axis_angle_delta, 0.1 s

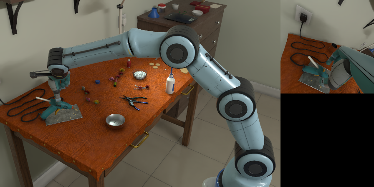R 709 678 108, 1 0 -100, 99 15 1, 32, tips 18 21 148, 18 90 149, 7 52 88, -11 48 79, -26 47 71. Camera -360 583 803, 81 -21 -54, -22 -97 4

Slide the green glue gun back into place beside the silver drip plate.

position: 0.0 0.0 -2.2; rotation: -0.30 0.11 -0.95 0.5; gripper: 3.2; thumb: 0.0 0.0 0.0; index: 0.0 0.0 0.0; middle: 0.0 0.0 0.1; ring: 0.0 0.0 0.0; little: 0.0 0.0 0.0
